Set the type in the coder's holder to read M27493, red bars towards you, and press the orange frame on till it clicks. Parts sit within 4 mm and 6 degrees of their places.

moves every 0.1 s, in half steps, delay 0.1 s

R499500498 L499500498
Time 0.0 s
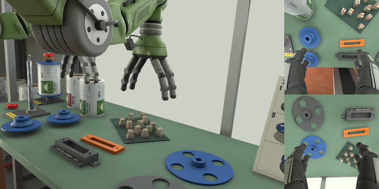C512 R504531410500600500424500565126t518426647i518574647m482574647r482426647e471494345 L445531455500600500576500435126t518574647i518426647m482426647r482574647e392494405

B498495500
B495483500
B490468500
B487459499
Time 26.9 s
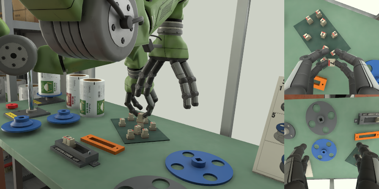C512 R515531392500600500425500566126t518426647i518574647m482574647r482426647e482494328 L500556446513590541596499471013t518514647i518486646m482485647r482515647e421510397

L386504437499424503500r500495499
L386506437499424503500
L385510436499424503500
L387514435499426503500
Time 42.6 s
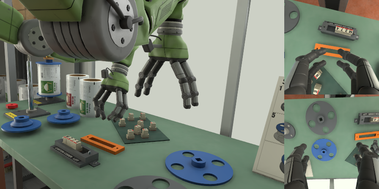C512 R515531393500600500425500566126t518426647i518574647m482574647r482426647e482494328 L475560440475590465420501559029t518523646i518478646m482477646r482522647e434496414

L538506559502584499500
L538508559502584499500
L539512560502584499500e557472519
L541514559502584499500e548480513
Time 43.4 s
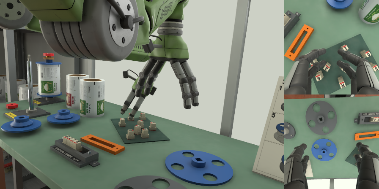C512 R515531393500600500425500566126t518426647i518574647m482574647r482426647e481494328 L491564466458590508522501597029t518523646i518478646m482477646r482522647e454489421

L531516542503560498500
L519516528503542498500
L510514515501524497500
hold
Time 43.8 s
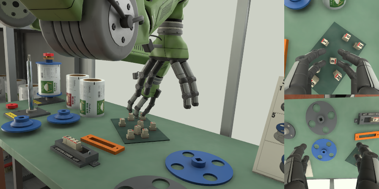C512 R515531393500600500425500566126t518426647i518574647m482574647r482426647e481494328 L499567476466590526562501579029t518523646i518478646m482477646r482522647e456490421

L498502501
hold
hold
hold
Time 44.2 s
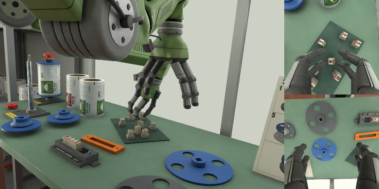C512 R515531393500600500425500566126t518426647i518574647m482574647r482426647e481494328 L499568477468591527565500576029t518523646i518478646m482477646r482522647e456491421

L499508498
L499516498
L498520497
L499520498
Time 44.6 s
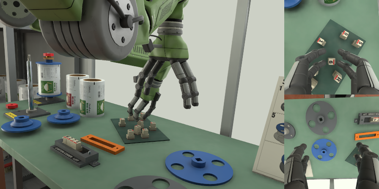C512 R515531393500600500425500566126t518426647i518574647m482574647r482426647e481494328 L499570477468591527565500576029t518523646i518478646m482477646r482522647e456491421

L499516498
L497510499502500499500
L497506499
hold
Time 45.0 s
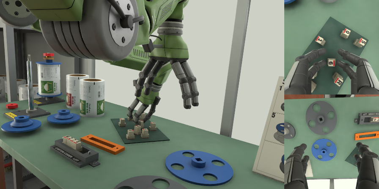C512 R515531393500600500425500566126t518426647i518574647m482574647r482426647e481494328 L499574477468591528565500576029t518523646i518478646m482477646r482522647e456493422

L499498498
hold
Lt500498500i500502500m500503500r500497500
Lt500496500i500504500m500505500r500495500
Lt500496500r500495500
Lt500496500i500504500m500505500r500495500
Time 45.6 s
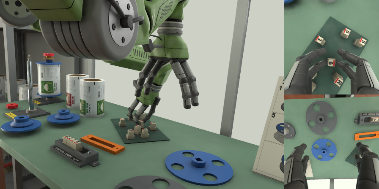C512 R515531393500600500425500566126t518426647i518574647m482574647r482426647e481494328 L499574477468591528565500576026t518521646i518479646m482479647r482520647e456493422

Lt500496500i500504500m500505500r500496500
Lt500496500i500504500r500497500
Lt500498500i500503499m500504499r500495499
Lt500496498i500507497m500508496r500491496
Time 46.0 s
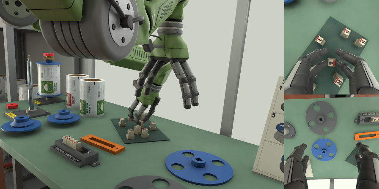C512 R515531393500600500425500566126t518426647i518574647m482574647r482426647e481494328 L499574477468591528565500576016t518516646i518484646m482484647r482516647e456493422

Lt500494497i500511495m500513494r500487494
Lm500512495
L497496499i500505498
L497488499i500501500
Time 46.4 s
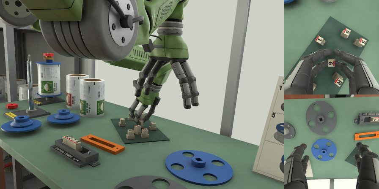C512 R515531393500600500425500566126t518426647i518574647m482574647r482426647e481494328 L499574477468591528565500576000t518510644i518494642m482485646r482514646e456493422

L499478498
L499468498
L496460498
L492456491500490500500
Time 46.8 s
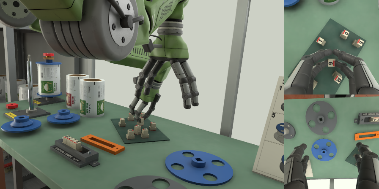C512 R515531393500600500425500566126t518426647i518574647m482574647r482426647e481494328 L500570477468591528565499576000t518509643i518494642m482485646r482514646e455492421

L486456480500478500500
L477462467499458503500
L467470452499440503500
L460478442498426501500
